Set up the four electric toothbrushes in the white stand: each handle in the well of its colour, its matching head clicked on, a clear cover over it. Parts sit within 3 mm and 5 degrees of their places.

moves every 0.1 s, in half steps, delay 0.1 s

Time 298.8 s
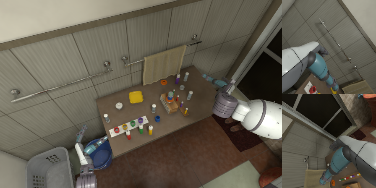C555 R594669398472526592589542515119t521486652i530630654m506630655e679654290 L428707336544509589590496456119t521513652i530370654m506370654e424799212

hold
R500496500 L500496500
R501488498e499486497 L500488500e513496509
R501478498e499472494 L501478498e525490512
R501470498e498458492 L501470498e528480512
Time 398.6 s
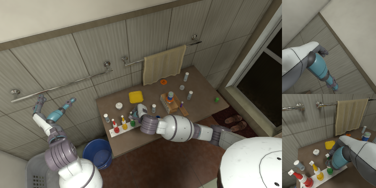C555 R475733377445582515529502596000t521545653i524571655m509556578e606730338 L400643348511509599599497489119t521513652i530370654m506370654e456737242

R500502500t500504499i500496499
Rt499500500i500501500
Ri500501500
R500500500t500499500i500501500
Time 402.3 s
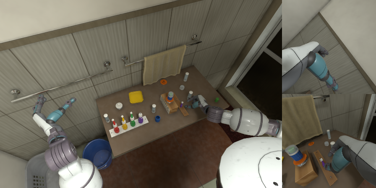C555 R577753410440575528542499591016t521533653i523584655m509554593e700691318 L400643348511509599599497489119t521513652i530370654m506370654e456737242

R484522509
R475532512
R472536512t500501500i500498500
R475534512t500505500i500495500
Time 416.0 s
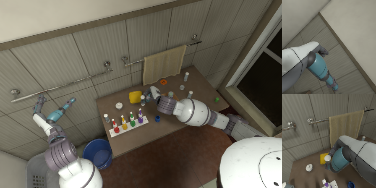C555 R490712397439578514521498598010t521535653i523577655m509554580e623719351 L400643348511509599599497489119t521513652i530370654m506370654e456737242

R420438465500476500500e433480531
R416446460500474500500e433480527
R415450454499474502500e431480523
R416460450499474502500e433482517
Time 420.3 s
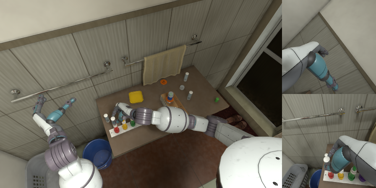C555 R450720366439577485474498596020t522529653i523584655m509556580e600722350 L400643348511509599599497489119t521513652i530370654m506370654e456738242

R507468522500490500500t499495500m500498509e510470531
R496472534500484500500m500498509
R487476544500478500500
R478490553500472500500t500501500
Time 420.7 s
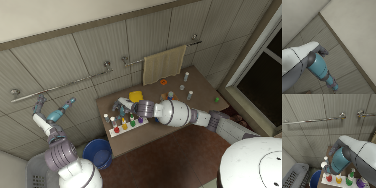C555 R450714372441578479463498593028t521524653i522591655m509554591e602715357 L400643348511509599599497489119t521513652i530370654m506370654e456737242

R472502558501470498500m500501502
R468524561501468498500
R464542560500468500500e483458532
R465562558499468502500
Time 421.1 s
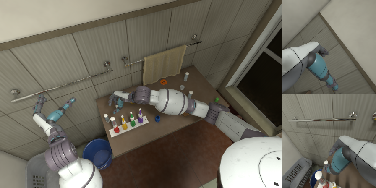C555 R443719384449579466443498582028t521525653i522592655m509555593e599706364 L400643348511509599599497489119t521513652i530370654m506370654e456737242

R464572553499472502500
R467578541502476501500
R471572529502482501500
R478564514502488501500
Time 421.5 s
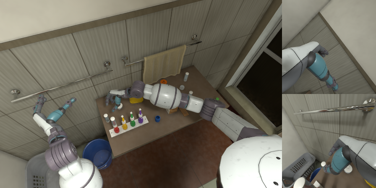C555 R436733393456579458429498570028t521525653i522592655m509555593e591702366 L400643348511509599599497489119t521513652i530370654m506370654e456737242

R481554504500492500500
R486536495e482502495
R490522493
hold
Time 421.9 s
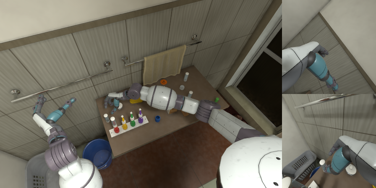C555 R433741393457579456426498568028t521525653i522592655m509555593e587703364 L400643348511509599599497489119t521513652i530370654m506370654e456737242

hold
R500500500
hold
R498504499
R495512494
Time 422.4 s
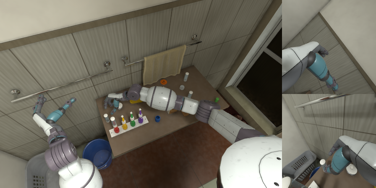C555 R433742392457579456426498568028t521525653i522592655m509555593e587703364 L400643348511509599599497489119t521513652i530370654m506370654e456737242

R489522488
R482532483
R479536481t500502500i501496500
R480534479t500505500i501493500
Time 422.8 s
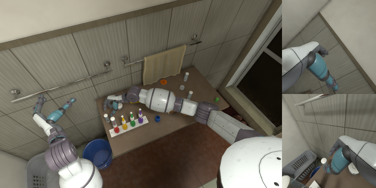C555 R430747390457579456426498568028t521525653i522591655m509555593e584706361 L400643348511509599599497489119t521513652i530370654m506370654e456737242

R484530482503500499500i501493500
R489522488t500504500i501493500
R493512493t500504500i501493500
R498504499500500500500t500504500i501493500
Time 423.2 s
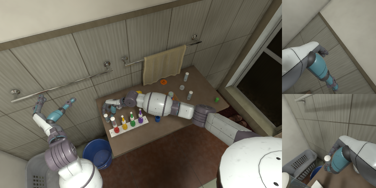C555 R427753386458580457426497568019t522530653i523583655m509555593e581708359 L400643348511509599599497489119t521513652i530370654m506370654e456737242

Rt500504500i501493500
Rt500504500i501493500
Rt500501499i500498499
Rt500504499i500495498m500500499
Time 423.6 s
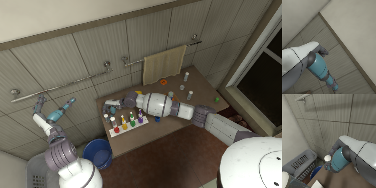C555 R427753386458580457426497568013t522533654i524577656m509555593e581708359 L400643348511509599599497489119t521513652i530370654m506370654e456737242

Rt501508498i501492497m500499496
Rt500510498i501491497
R500492500t501510498m500500496
R500482500m500500496
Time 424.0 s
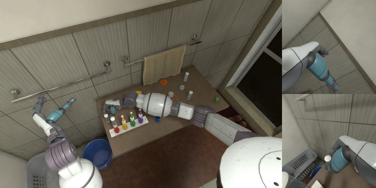C555 R427753386458580457426498568011t521533653i524576654m509554589e581708359 L400643348511509599599497489119t521513652i530370654m506370654e456737242

R503464502m500500496
R511450502500504500500i501491498m500500496
R524436504500508500500e533486520
R537430506500512500500m500500496e547488520
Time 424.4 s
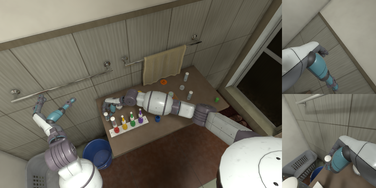C555 R428745387457580458428497569011t521534653i524576655m509554585e585706362 L400643348511509599599497489119t521513652i530370654m506370654e456737242

R550420505500518500500e556494517
R559414499498522499500m500500496
R563410492498526499500
R566410485500528500500
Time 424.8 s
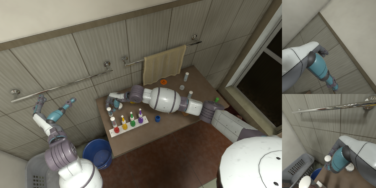C555 R439727388451579464438497579011t521534653i524576655m509555581e598705364 L400643348511509599599497489119t521513652i530370654m506370654e456737242

R565414472500528500500m500501498
R563418465498528499500
R554428460498528499500e527506496
R545438456498526499500e515506496
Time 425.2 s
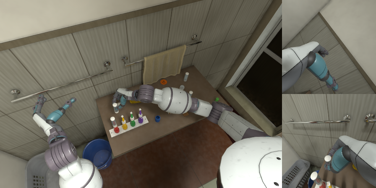C555 R453709382444579475457497590012t521534653i524576655m509555578e607708363 L400643348511509599599497489119t521513652i530370654m506370654e456737242

R535454456498520499500e505508493
R527470458499516497500e498510492
R516486465501512498500e496510492
R510498475500508500500
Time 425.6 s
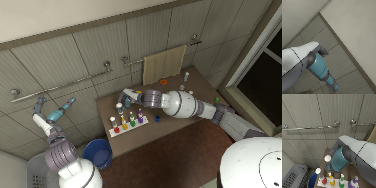C555 R461700373440578485472497596012t521534653i524576655m509556578e607710361 L400643348511509599599497489119t521513652i530370654m506370654e456737242

R505512486498504499500
R500514493
R499512497
hold
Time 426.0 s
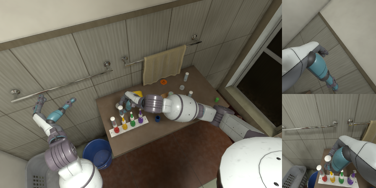C555 R461702371440578485473498596012t521534653i524576655m509556578e607712360 L400643348511509599599497489119t521513652i530370654m506370654e456737242

hold
hold
R499506502
R499514502498500499500
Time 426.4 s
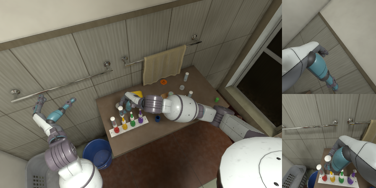C555 R461703372440578485473498596012t521534653i524576655m509556578e607712359 L400643348511509599599497489119t521513652i530370654m506370654e456737242

R499530502
R500540500
R500552500e515516486
R500554500e515514486
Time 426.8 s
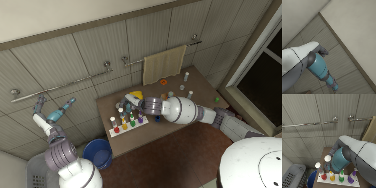C555 R461711372440579484473499596012t521534653i524576655m509556578e609714357 L400643348511509599599497489119t521513652i530370654m506370654e456737242

R500552500e513516485
R500546500e511516483
R500540500e509512487
R500528500
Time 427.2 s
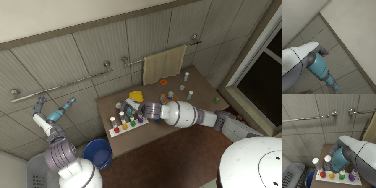C555 R461721372440579484473499596012t521534653i524576655m509556578e612717354 L400643348511509599599497489119t521513652i530370654m506370654e456737242

R502520501
R501516498
R500512500
R500510500
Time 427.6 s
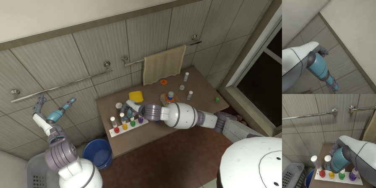C555 R461724372440579484473499596012t521534653i524576655m509556578e613719353 L400643348511509599599497489119t521513652i530370654m506370654e456737242

hold
R500502500
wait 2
R500498500t501505499i501496499
Rt499500500i500499500
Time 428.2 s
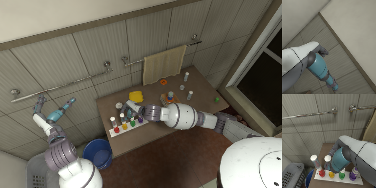C555 R461725372440579484473499596012t521533653i524576655m509556578e613719352 L400643348511509599599497489119t521513652i530370654m506370654e456737242

Rt500499500i500501500
R500498500t500499500
R504492501t501499500i500501500
R511486502i500501500
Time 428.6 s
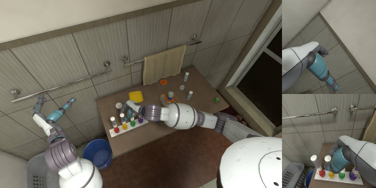C555 R461724372440579484473499596014t521532653i524578655m509556578e613719353 L400643348511509599599497489119t521513652i530370654m506370654e456737242

R522474507t500495500i499505500m500500501
R532464510500502500500t500492500i499511499m500499507
R546458514500504500500t500491500i498512499m500498509e535480516
R561462517500508500500t500495500m500498509e546480514
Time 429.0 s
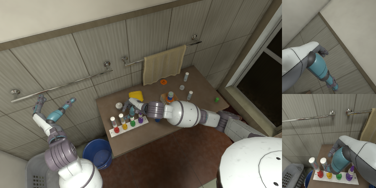C555 R468718374440579486475499597025t521525653i522587654m509554584e618716355 L400643348511509599599497489119t521513652i530370654m506370654e456737242

R578466524500512500500m499500507e560484505
R592474529498516499500t500501500m499501506e570488497
R598482533500520500500t500502500e576488491
R602490536501522498500e579488486
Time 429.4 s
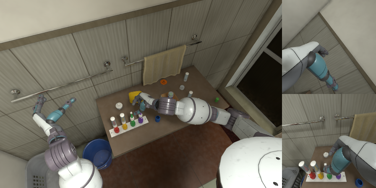C555 R486712380438578492486499599028t521524653i522591654m508554592e632713355 L400643348511509599599497489119t521513652i530370654m506370654e456738242

R602498536501524498500e581488480
R603502534500526500500e581486478
R603508534500526500500e580486475
R602510536500526500500e580484472
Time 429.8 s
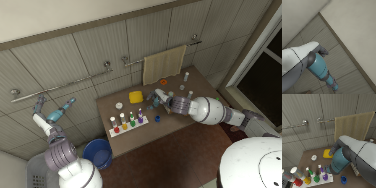C555 R508712388438578504504499600028t521525653i522591654m508554592e650711350 L400643348511509599599497489119t521513652i530370654m506370654e456738242

R601512537501526498500e576482470
R602516536501526498500e575480469
R602520536499526497500e573478468
R602522536498526499500e570476468
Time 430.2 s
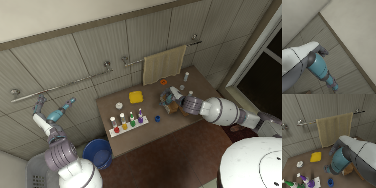C555 R529715396440578515523499597028t521525653i522591654m508554592e666706343 L400643348511509599599497489119t521513652i530370654m506370654e456737241

R599522536500526500500e567474469
R599526536501526498500e563474468
R598526538501528498500e559472467
R596530537500528500500e553470468
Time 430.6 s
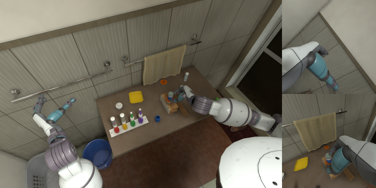C555 R550720405443578526541499591028t521525653i522591654m508554592e681700336 L400643348511509599599497489119t521513652i530370654m506370654e456737242

R596534537500528500500e550472469
R594534535501526498500e544474472
R593536537501526498500e540474474
R592538539501526498500e533478477
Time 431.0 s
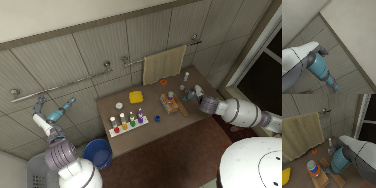C555 R571728413449578536558499582028t521525653i522591654m508554592e691694330 L400643348511509599599497489119t521513652i530370654m506370654e456737242

R586540537501526498500e526484479
R578540534501524498500e520490482
R565538532500520500500e512496486
R551536528500516500500e505502489
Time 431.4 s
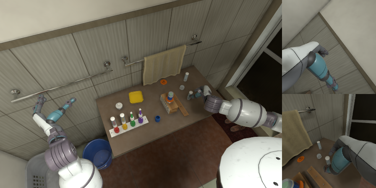C555 R587736421456578544570500571028t521525653i522591654m508554592e696691326 L400643348511509599599497489119t521513652i530370654m506370654e456738242

R536530522501512498500e497508493
R522526517501510498500e492512497
R507522515
R498516511
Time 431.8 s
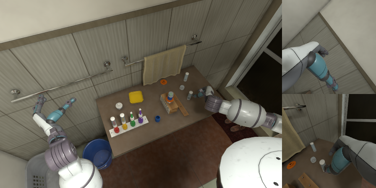C555 R593742426459578548575499566028t521525653i522591654m508554592e695693325 L400643348511509599599497489119t521513652i530370654m506370654e456737242

R495508504
hold
hold
hold
R495512507
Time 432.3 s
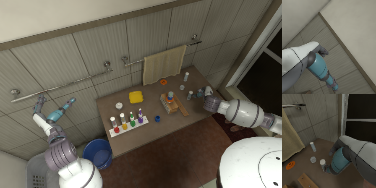C555 R592743426459578548575499566028t521525653i522591654m508554592e694694325 L400643348511509599599497489119t521513652i530370654m506370654e456737242

R488524514
R484534520
R480536523t500501500
R483536522t500505500i500496500
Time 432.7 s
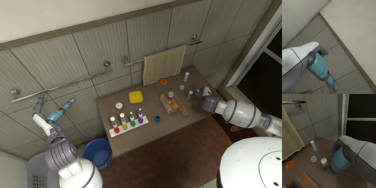C555 R590748429459578547575499566028t521525653i522591654m508554592e689700326 L400643348511509599599497489119t521513652i530370654m506370654e456737242

R486530517500500500500e478520507
R490520510t500504500
R494510505t500504500i501496500
R496504502
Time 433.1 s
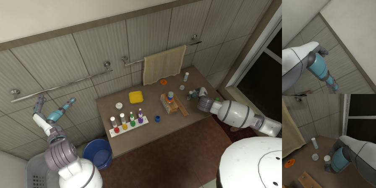C555 R587754433459578547575499566021t522529653i522588654m508554592e686703326 L400643348511509599599497489119t521513652i530370654m506370654e456737242

Rt500504500i501496500
Rt500504500i500497500
Rt500504500i500497500
Rt500504500i500497500
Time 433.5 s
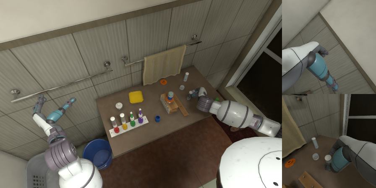C555 R586754433459578547575499566015t522534653i523584654m508554592e685703327 L400643348511509599599497489119t521513652i530370654m506370654e456737242

Rt500504500i500497500
Rt500504500i500497500
R500498500t500501500i499500500
R500490500t500503499i500497499m500500499
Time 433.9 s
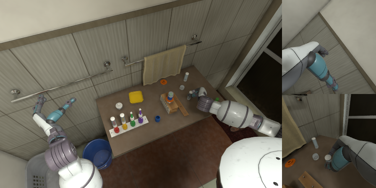C555 R586754433459578547575499566011t522537654i523582655m508554592e685703327 L400643348511509599599497489119t521513652i530370654m506370654e456737242

R500476500t500507498i501493498m500499496
R500458500t500508498i501491498
R495440497500498500500t500508498m500500496e510476514
R489424495500496500500m500500496e511470520
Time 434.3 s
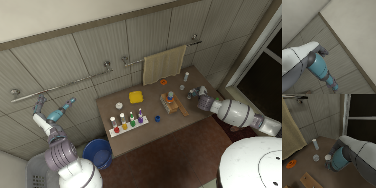C555 R586747433459578547575499566009t522538653i523581654m508554589e687701328 L400643348511509599599497489119t521513652i530370654m506370654e456737242

R478412490498494499500t500509498m500500496e507470522
R467406485498490499500t501509498i501492498m500500496e502474526
R454408478500486500500e496478527
R443416473499484502500m500500496e489488527
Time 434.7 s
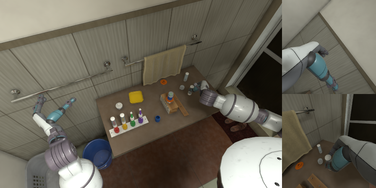C555 R581729430457578545571499570009t521538653i523581654m508554584e687695333 L400643348511509599599497489119t521513652i530370654m506370654e456738242

R435418470499482502500e482492529
R429430466500478500500m500500496e475500529
R421438463500476500500e470506530
R417444462500474500500m500501498e463510533
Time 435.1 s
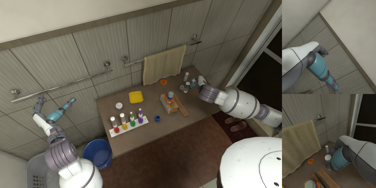C555 R567713422451578539561499579009t522538653i523581654m508554580e682695339 L400643348511509599599497489119t521513652i530370654m506370654e456738242

R413450460500474500500e457510534
R410460458499474502500e451514532
R410462458499474502500e449514533
R408470457500472500500e445518530
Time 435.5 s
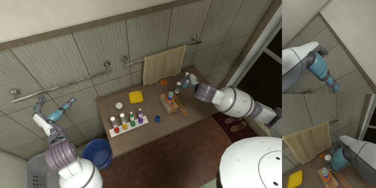C555 R548702413445578529545499589009t522538653i523581654m508555579e672698346 L400643348511509599599497489119t521513652i530370654m506370654e456737242

R407474456500472500500e441518530
R404476456499472502500e438516530
R404482456499472502500e436516529
R402486455500470500500e435516528
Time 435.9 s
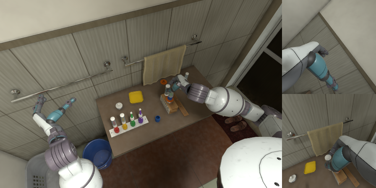C555 R528697403441578518526498596009t522538653i523581654m508555579e658702353 L400643348511509599599497489119t521513652i530370654m506370654e456737242

R402488455500470500500e434514525
R402492455499472502500e431514523
R402498455499472502500e430514520
R402502455499470502500e432514519
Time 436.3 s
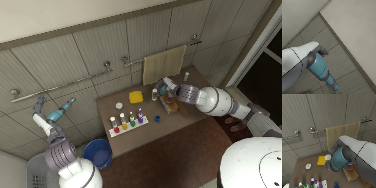C555 R508695393439579505506498600009t522538653i523581654m508555579e643705358 L400643348511509599599497489119t521513652i530370654m506370654e456737242

R404504456501472503500e434512515
R409510460501474503500e436510512
R417512462500476500500
R429516469500480500500
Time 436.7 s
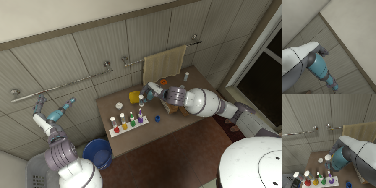C555 R486696382439579492484498599009t522538653i523581654m508555579e629707361 L400643348511509599599497489119t521513652i530370654m506370654e456738242

R443518473499484502500
R460522480499488502500
R475520488501492503500
R489520495
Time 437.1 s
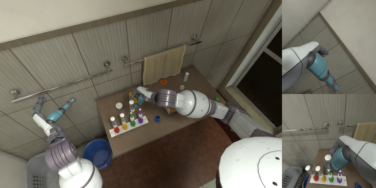C555 R477700377440579486475498597009t522538653i523581654m508555579e622709361 L400643348511509599599497489119t521513652i530370654m506370654e456737242

R496514499500498500500e504500498
Re504496501
hold
hold
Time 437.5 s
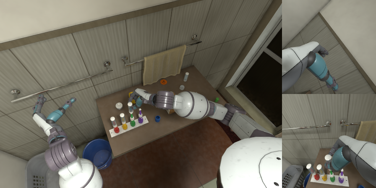C555 R475702377440579486473497596009t522538653i523581654m508555579e622709360 L400643348511509599599497489119t521513652i530370654m506370654e456737242

hold
R501506498501500503500
R501518498499500504500
R501532498
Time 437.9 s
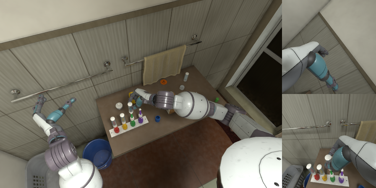C555 R475703377439578485473497596009t522538653i523581654m508555579e624710359 L400643348511509599599497489119t521513652i530370654m506370654e456737242

R502542501
R501552498e516516484
R500554500e516516484
R500552500e512516482
